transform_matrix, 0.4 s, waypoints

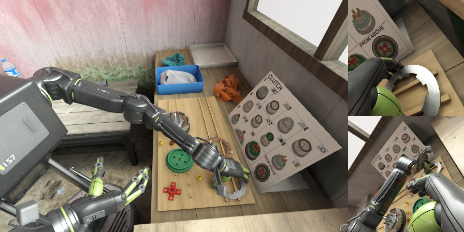R 430 26 1077, -19 97 -11, 96 16 -24, 96, tips 15 -12 123, 21 106 124, 4 106 125, -13 107 122, -28 104 102. L 723 203 821, 1 1 -100, -88 -48 -1, 96, tips 16 18 119, 21 -114 120, 4 -113 121, -13 -108 121, -32 -108 100. Base. Camera 648 -151 1477, -26 68 -69, 95 32 -4
right matrix: 0.215 0.957 -0.194 0.430 0.155 0.163 0.974 0.026 0.964 -0.240 -0.113 1.077; gripper: 0.096; thumb: 0.015 -0.012 0.123; index: 0.021 0.106 0.124; middle: 0.004 0.106 0.125; ring: -0.013 0.107 0.122; little: -0.028 0.104 0.102
left matrix: 0.478 -0.878 0.012 0.723 -0.878 -0.478 0.009 0.203 -0.002 -0.015 -1.000 0.821; gripper: 0.096; thumb: 0.016 0.018 0.119; index: 0.021 -0.114 0.120; middle: 0.004 -0.113 0.121; ring: -0.013 -0.108 0.121; little: -0.032 -0.108 0.100
base: 0.000 0.000 0.000

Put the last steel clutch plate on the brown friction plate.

right matrix: 0.215 0.957 -0.194 0.430 0.156 0.162 0.974 0.027 0.964 -0.240 -0.114 1.077
left matrix: 0.479 -0.878 0.005 0.722 -0.878 -0.479 0.005 0.204 -0.002 -0.006 -1.000 0.833; thumb: 0.015 0.014 0.120; index: 0.021 -0.109 0.122; middle: 0.004 -0.111 0.122; ring: -0.013 -0.105 0.122; little: -0.032 -0.110 0.099
